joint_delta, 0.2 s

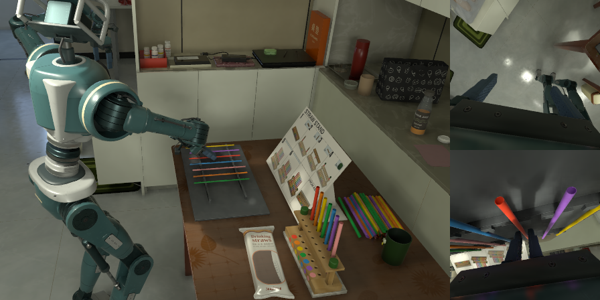R joints 64 11 -106 75 20 -83 -63, 558 -96 787, 66 -38 -65, 50 87 0, 14. L joints 1 103 9 110 106 -95 21, 353 441 1096, 0 0 -100, 0 -100 0, 110. Torso joints 423. Base. Camera -463 -1267 1766, 58 63 -52, 75 -66 4

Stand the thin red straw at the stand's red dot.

R499500498501495499505486 B500500500
